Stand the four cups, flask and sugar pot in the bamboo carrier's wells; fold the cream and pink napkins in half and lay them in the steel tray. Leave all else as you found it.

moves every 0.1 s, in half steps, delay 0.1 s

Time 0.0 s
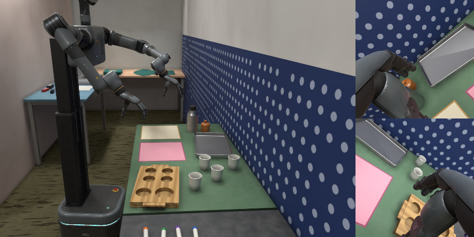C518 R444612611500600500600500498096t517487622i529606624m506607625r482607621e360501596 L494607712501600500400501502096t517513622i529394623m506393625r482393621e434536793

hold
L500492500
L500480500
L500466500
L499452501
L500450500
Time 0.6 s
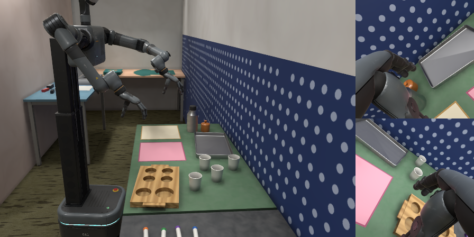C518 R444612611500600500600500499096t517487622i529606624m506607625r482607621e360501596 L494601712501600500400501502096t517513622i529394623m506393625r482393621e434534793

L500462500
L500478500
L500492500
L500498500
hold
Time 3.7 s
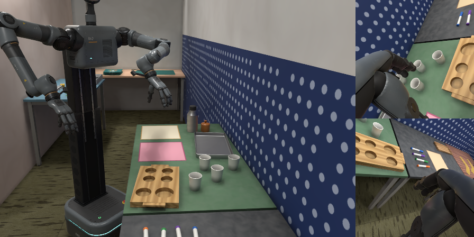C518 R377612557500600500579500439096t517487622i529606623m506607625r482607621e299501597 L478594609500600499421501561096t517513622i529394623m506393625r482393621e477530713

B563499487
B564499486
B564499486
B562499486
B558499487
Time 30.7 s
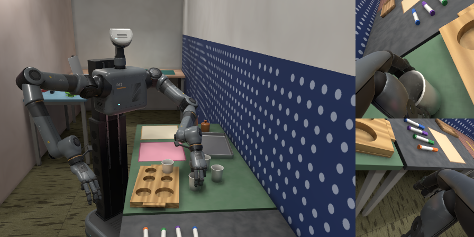C518 R411670515500600500573500432096t517487622i529606623m506607625r482607621e339558561 L526671549500600500474500596052t516489624i527420625m506422625r487459560e519613662

L499440501500502500500
L494420503500504500500r500499499
L483412509500508500500e526464511
L468414516500512500500e526464516
L447432529500516500500
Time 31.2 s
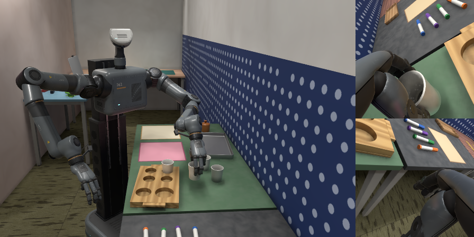C518 R411670515500600500573500432096t517487622i529606623m506607625r482607621e339558561 L525655549501600500477501597052t516489624i527420625m506422625r487458557e524607664

L424452541501520501500
L412478548501522501500
L406492548501524501500
L405500550501524501500
L405502550500524500500
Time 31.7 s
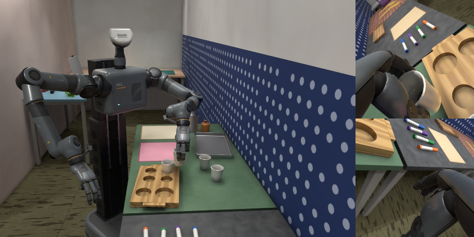C518 R411670515500600500573500432096t517487622i529606623m506607625r482607621e339558561 L505644560501600500495500600052t516489624i527420625m506422625r486458557e527606672

L403502551501526501500e502506518
L405502550501526501500e500506514
L416510544500522500500e496512510
L427522538501518501500
L448534528501514501500
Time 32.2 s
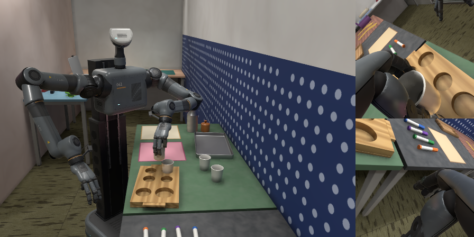C518 R411670515500600500573500432096t517487622i529606623m506607625r482607621e339558561 L480645573501600499518500598052t516489624i527420625m506422625r486458557e527609676

L466542518500508500500
L482548510500504500500
L489550506
L494546503500502503500
L500536500
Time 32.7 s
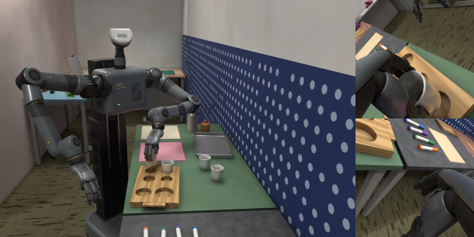C518 R411670515500600500573500432096t517487622i529606623m506607625r482607621e339558561 L471657578501600500525500597052t516489624i527420625m506422625r486458557e524615679

L501520501500500500500
L500506500
hold
hold
Lt503480498
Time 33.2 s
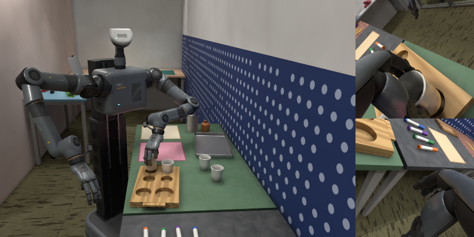C518 R411670515500600500573500432096t517487622i529606623m506607625r482607621e339558561 L470662578500600500525500597052t516489624i527420625m506422625r486458557e522617680

L500502500
L500506500
L500510500
L500510500
L500510500
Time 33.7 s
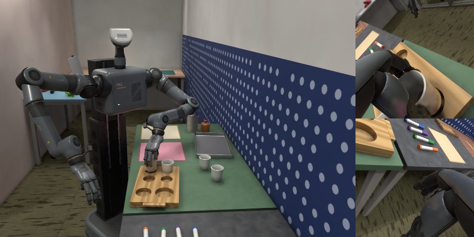C518 R411670515500600500573500432096t517487622i529606623m506607625r482607621e339558561 L471664578500600500525500597052t517489624i527420625m506422625r486458557e522617680

L500510500
L499510501
L499510501
L500510500
L500510500
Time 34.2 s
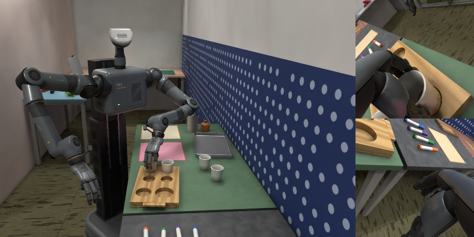C518 R411670515500600500573500432096t517487622i529606623m506607625r482607621e339558561 L471667578500600500525500597052t517489624i527420625m506422625r486458557e521619680

L500510500t501480497
L500510500
L500510500
L500508500
L500506500
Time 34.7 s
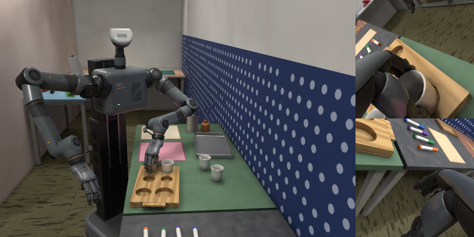C518 R411670515500600500573500432096t517487622i529606623m506607625r482607621e339558561 L470670578500600500525500597052t517489623i527420625m506422625r486458557e521620680

hold
hold
Lt500485499i499508499m500507499
L500498500t500495500i500503500m500502500
Lt500501500i500499500m500499500
Lm500499500
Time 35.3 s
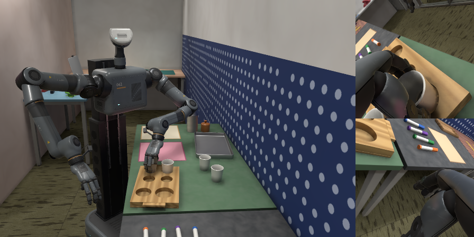C518 R411670515500600500573500432096t517487622i529606623m506607625r482607621e339558561 L470670578500600500525500597053t517490624i527420625m506421625r486458557e520620680

Lt500501500i500498500m500498500
Lt500502500i500498500m500498500
Lt500505500i501494500m500493500r500501501
Lt500509500i501490500m500489500r500501505
Lt500505500i501492500r500502506
Lr500501506
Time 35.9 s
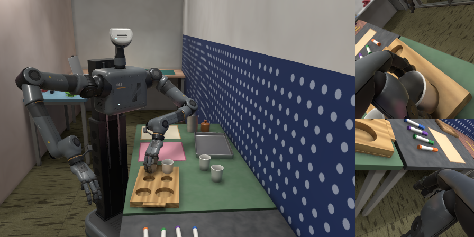C518 R411670515500600500573500432096t517487622i529606623m506607625r482607621e339558561 L470670578500600500525500597067t517496624i527412625m506413625r487459559e520620680

L500498500r500501505
L500484500
L501468501r500500502
L510454504
L524446507t500503500i500497500m500497500
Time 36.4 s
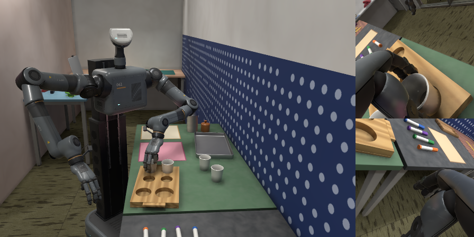C518 R411670515500600500573500432096t517487622i529606623m506607625r482607621e339558561 L471666578500600500525500597074t517499624i528408625m506408625r487460566e521619680

L550456515m500496500e530458523
L571474521i500497500
L587486525
L595496528
L600498529
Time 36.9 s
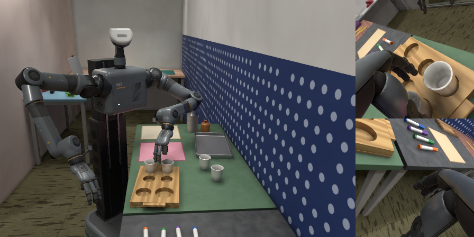C518 R411670515500600500573500432096t517487622i529606623m506607625r482607621e339558561 L485657582500600500525500597080t517502623i528405625m506405625r487460566e528609688

L601498531
L600498529
L600498529
L600496526
L598496528
